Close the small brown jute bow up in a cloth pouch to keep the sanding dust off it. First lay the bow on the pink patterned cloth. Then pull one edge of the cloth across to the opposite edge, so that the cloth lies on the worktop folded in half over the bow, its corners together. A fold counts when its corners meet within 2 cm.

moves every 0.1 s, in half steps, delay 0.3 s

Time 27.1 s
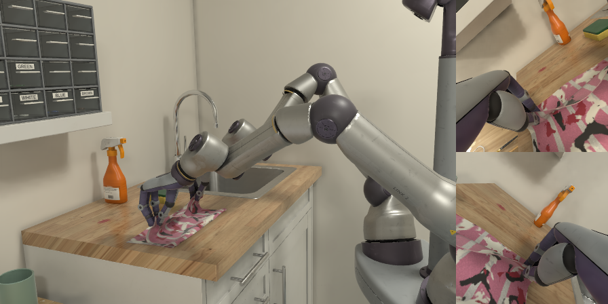C510 R472588558481598509411479541000t516543637i523555638m505553638r488553634 L454588505481598509589521459000t515454637i523443639m506443639r488447634

R486518509 L483518506
R492508503 L491508503
R496502501
hold
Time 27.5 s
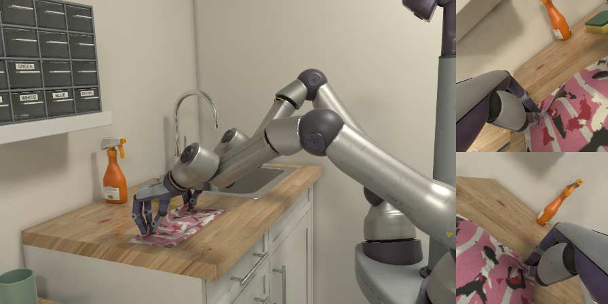C510 R467594561481598509411479541000t517543637i523555638m505553638r488553634 L448595508481598509589521459000t515454637i523443639m506443639r488447634

L498500501
hold
hold
hold
R514482493 L513482494499500498500
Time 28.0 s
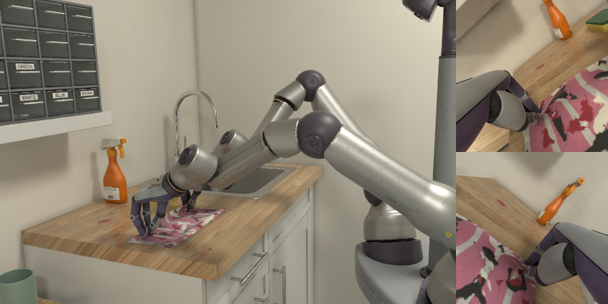C510 R467594561481598509411479541000t516543637i523555638m505553638r488553634 L448595508481598509589521459000t515454637i523443639m506443639r488447634

R533462485499500498500 L527462486
R548446479499500496500 L540444482499500498500
R553444475 L548442479499500496500
R562444472499500496500 L559442475498500494500
